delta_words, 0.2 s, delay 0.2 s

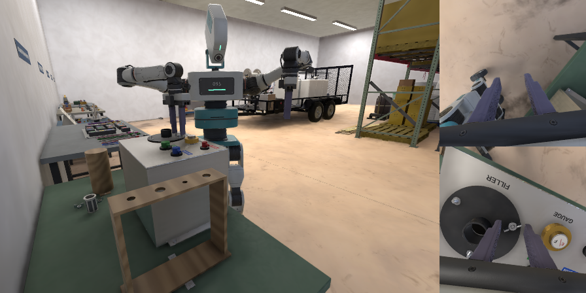R -189 191 901, 0 100 -1, 79 -1 -61, 45. L 307 133 941, 0 100 0, -22 0 -98, 47. Base. Camera 522, 0 28 96, 100 2 0

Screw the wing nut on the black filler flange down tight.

R down 1 ccw 51 L right 0 B500500500
